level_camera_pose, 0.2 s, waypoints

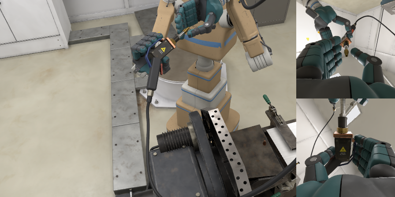R -34 601 880, 33 -73 -59, -57 -66 49, 55, tips 0 -44 180, 43 37 183, 14 37 183, -14 37 183, -43 37 183. L 87 569 967, -73 23 -64, 66 4 -75, 30, tips 0 31 180, 43 -25 183, 14 -25 183, -14 -25 183, -43 -25 183. Camera 2017, -8 69 72, 99 11 0
R492650470533427441443434549055t500500500i500500500m500500500r500500500l500500500 L522642492427523436566504425030t500500500i500500500m500500500r500500500l500500500

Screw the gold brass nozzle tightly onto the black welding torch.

R492650470533426442443435551040t500529494i500491498m500487495r500488496l500491498 L522642492427523436566504425028t500498500m500499500
